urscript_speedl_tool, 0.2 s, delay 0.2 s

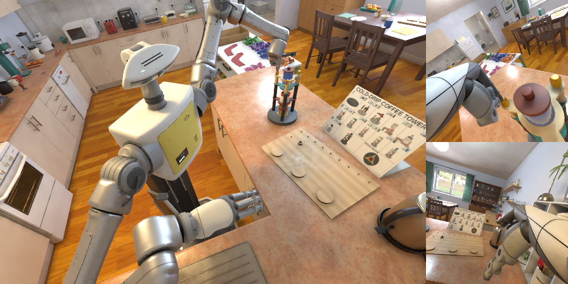R -3 511 256, 44 77 46, 85 -52 5, 104, tips 9 -10 133, 25 112 135, 7 113 135, -11 113 131. L 314 589 1150, 12 97 19, -12 21 -97, 0, tips 23 -48 87, 19 -52 135, 7 -47 80, -11 -43 72. Base. Camera 927, -9 71 70, 99 13 0

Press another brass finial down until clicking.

speedl(in_tool([0.001, 0.001, 0.001, 0.00, 0.00, 0.00]), a=5) # right
rq_move(0) # right
set_thumb([0.000, 0.000, 0.000]) # right
set_index([0.000, 0.000, 0.000]) # right
set_middle([0.000, 0.000, 0.000]) # right
set_ring([0.000, 0.000, 0.000]) # right
speedl(in_tool([0.001, -0.002, 0.002, 0.00, 0.00, 0.00]), a=5) # left
rq_move(255) # left
set_thumb([0.000, 0.000, 0.000]) # left
set_index([0.000, 0.000, 0.000]) # left
set_middle([0.000, 0.000, 0.000]) # left
set_ring([0.000, 0.000, 0.000]) # left
set_base([0.000, 0.000, 0.00])
